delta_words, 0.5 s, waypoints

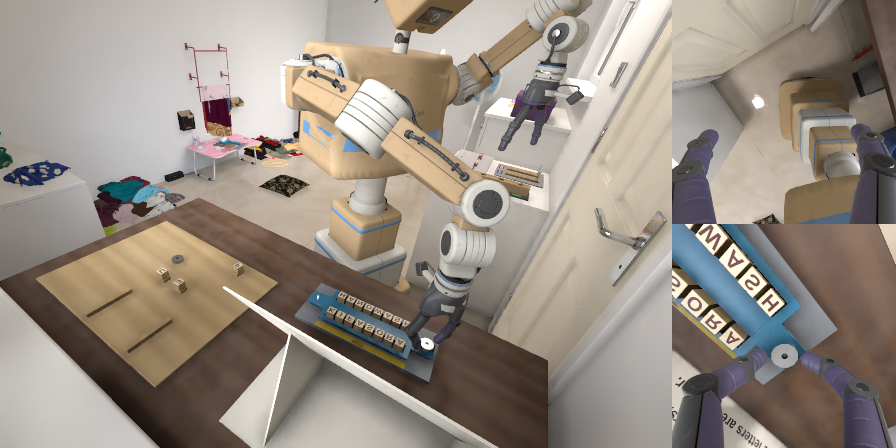R 233 504 391, 0 100 0, 94 0 33, 33, tips 0 -25 146, 0 24 146. L 491 203 776, 0 100 0, -84 0 -54, 126, tips 0 75 146, 0 -74 147. Base. Camera 1292, 5 54 84, 100 -10 0

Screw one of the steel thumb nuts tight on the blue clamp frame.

R up 1 ccw 64 open 1t500500500i500500500 L right 0 tipaway 0
